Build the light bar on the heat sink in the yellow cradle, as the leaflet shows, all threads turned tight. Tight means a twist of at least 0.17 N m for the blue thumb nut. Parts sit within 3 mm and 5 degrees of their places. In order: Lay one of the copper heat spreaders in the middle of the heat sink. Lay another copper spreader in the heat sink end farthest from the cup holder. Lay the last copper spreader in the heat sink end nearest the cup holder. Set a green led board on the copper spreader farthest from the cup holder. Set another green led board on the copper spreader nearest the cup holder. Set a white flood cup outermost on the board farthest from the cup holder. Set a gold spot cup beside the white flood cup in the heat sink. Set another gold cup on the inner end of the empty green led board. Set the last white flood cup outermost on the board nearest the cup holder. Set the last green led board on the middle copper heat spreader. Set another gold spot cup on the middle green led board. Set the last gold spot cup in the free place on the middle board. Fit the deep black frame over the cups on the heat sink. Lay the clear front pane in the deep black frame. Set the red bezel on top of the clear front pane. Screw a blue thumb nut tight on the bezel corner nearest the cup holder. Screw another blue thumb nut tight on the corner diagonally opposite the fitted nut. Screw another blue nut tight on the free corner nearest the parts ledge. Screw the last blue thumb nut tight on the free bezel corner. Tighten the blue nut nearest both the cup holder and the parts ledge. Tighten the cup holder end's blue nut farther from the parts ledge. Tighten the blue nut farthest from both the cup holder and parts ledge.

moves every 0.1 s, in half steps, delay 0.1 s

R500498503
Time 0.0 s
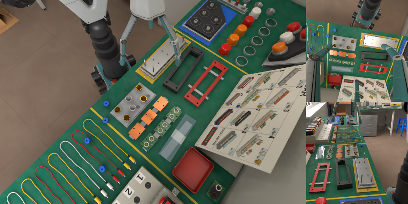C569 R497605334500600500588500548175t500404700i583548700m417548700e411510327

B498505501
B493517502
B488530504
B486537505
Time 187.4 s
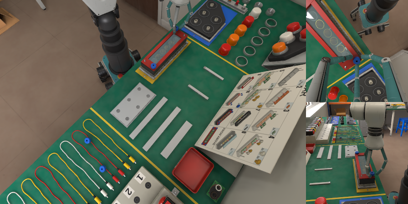C569 R527655406501600500500500600032t500477700i519511700m481511700e471532357

R501498501499356501500
R499498501499356501500
R499498501497354500500
R499498501500354500500
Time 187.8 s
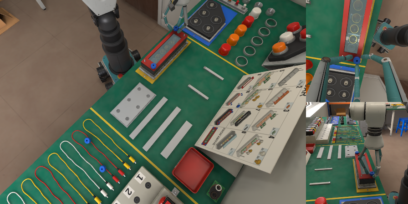C569 R527655406500600500433500574032t500477700i519511700m481511700e472541348

R500498503500354500500
R500498503500356500500
R501498501499356499500
R499498501499356499500
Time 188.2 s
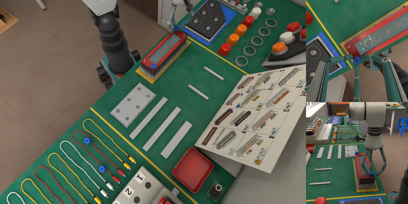C569 R527655406500600500400500499032t500477700i519511700m481511700e473550342

R499498501497354500500
R499500501499354501500e505538483
R499500501499354501500
R500498503500354500500
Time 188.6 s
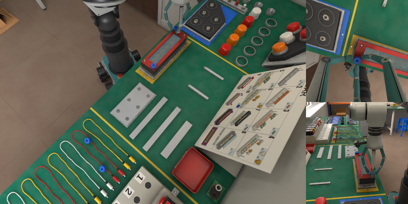C569 R527655406500600500443500418032t500477700i519511700m481511700e474556339

R499498501500354500500
R499498501500356500500
R499498501499356501500
R500498503499356501500
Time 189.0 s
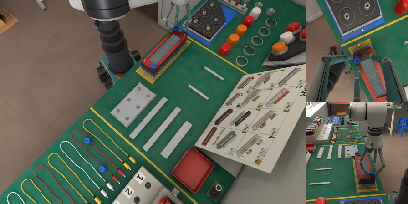C569 R527655406500600500523500403032t500477700i519511700m481511700e474563337

R500498503500354500500e501524493
R500500503500354500500
R500500500500354500500
R499498501497354500500t500505500i496497500m505497500
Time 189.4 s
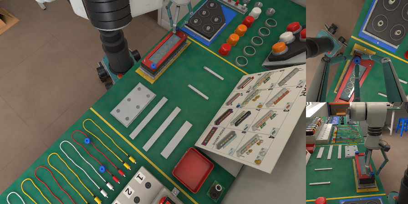C569 R527655406500600500588500453032t500477700i519511700m481511700e474567336

R499498501497354500500
R500498503500380500500t500505500i496497500
R499500501500424500500t500505500i495498500m505497500
Rt500505500i495498500m501500500
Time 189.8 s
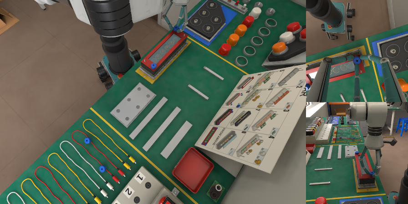C569 R527655406500600500598500518023t500482700i515509700m484508700e474571335

Rt500502499i498499499m503499499
R500498503t500506498i493495497m509496497
Ri493494496m510495496
R500498503500508500500t500506498i493494497
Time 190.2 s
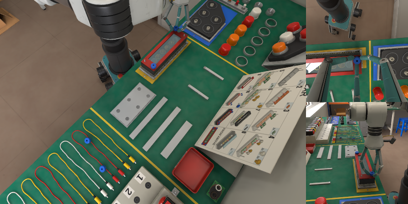C569 R527655406501600500596499527020t500483700i514508699m485508700e474571335

R500498503500548500500m508496497
R499498501500592500500
R499498501500626500500e499478504
R500498503500640500500i492497497m507494497
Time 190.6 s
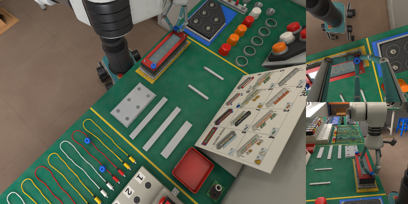C569 R527655406500600500597500476020t500484699i515507699m486509699e474569335

R500498503500644500500
R500498503501644499500
R500498503501644499500
R499498501501644499500e496468507
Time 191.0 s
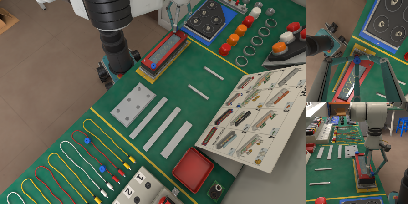C569 R527655406500600500556500417020t500484699i515507699m485508699e474565336

R499498501500644500500i491497498m508494497
R499498501500644500500
R499498501500646500500t500506498
R500498500501646499500i490497497m508493497
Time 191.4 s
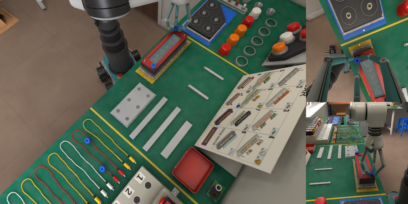C569 R527655406500600500476500403020t500484699i515508700m486508699e474559338

R499498501500646500500
R499498501500644500500e496462516
R499498501500644500500
R500498503500644500500t500507498i490497497
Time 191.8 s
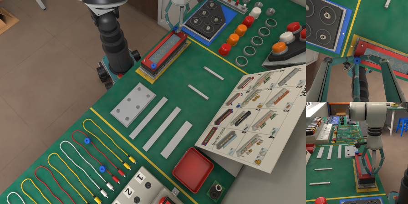C569 R527655406500600500411500453020t500484699i514508699m485508699e473553341

R499498501500644500500
R499498501500644500500
R499496501499644499500i489496497
R499496501499646499500e493450533
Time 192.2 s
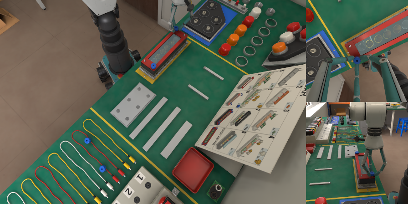C569 R527655406500600499410500544020t500484699i514508699m485508699e473546345

R499498501501646499500t500508498m509493497
R499498501501646499500i489496496m510493496
R500496503501644499500
R500498503500644500500
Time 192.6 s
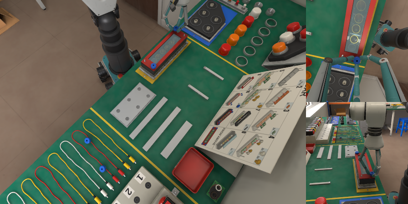C569 R527655406501600500464500593020t500484699i514508699m485507699e472538351

R500498503500644500500
R499498501500636500500t500506498i492497497m508495497
R499496501500600500500t500502499i497499499m503498499
R499496501500556500500t500499500i501500500m499500500
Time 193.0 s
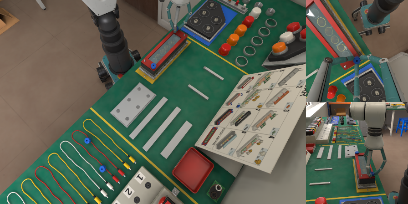C569 R527655406500600499539501592020t500484699i514508699m485508699e471530359

R499496501501522499500i501501500m499500500
R499498501t500498500i501502500m498501500
Rt500498500i502502500m498501500
Rt500496500i503502500m497502500
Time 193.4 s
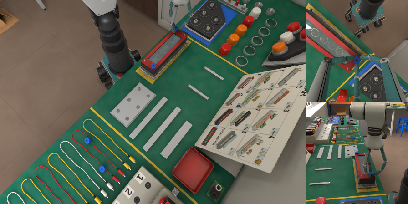C569 R527655406501600500548500588026t500481699i516510700m482509700e470529360

Ri504502500
hold
R499498501499474501500m500501500
R499498501499430501500
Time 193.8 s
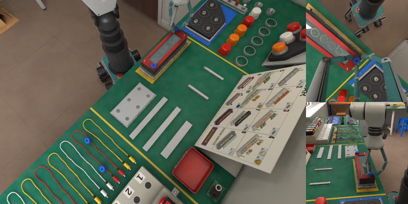C569 R527655406500600500545500589032t500478700i519511700m480510700e470529360

R500500500499388501500
R501500501500364500500
R501500501500356500500
R500498503500354500500
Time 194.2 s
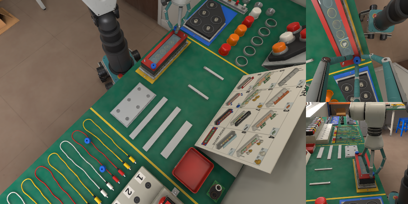C569 R527655406500600500477500597032t500478700i520511700m481511700e472537352

R499498501499354501500e506550459
R499500501499354501500
R499500501500354500500
R500500503500354500500
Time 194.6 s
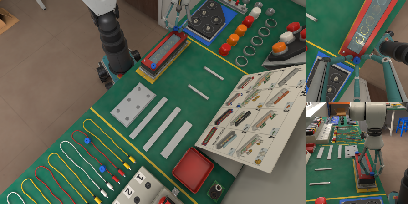C569 R527655406500600500412500547032t500478700i520511700m481511700e473546346

R500498500500354500500
R499498501500354500500e502540477
R500498503500354500500
R499498501500354500500
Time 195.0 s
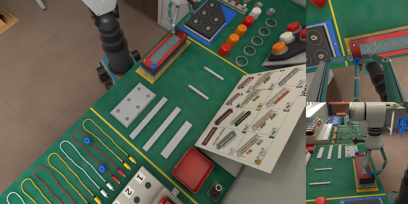C569 R527655406500600500411500455032t500478700i520511700m481511700e473553341

R500498503500354500500
R499498501500354500500
R500498503500354500500
R499500501500354500500e503534489
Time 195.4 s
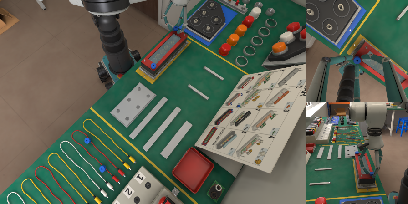C569 R527655406500600500465500406032t500478700i520511700m481511700e474560338

R499498501500352500500
R499498501499352501500
R500500503500354500500
R501500501500354500500
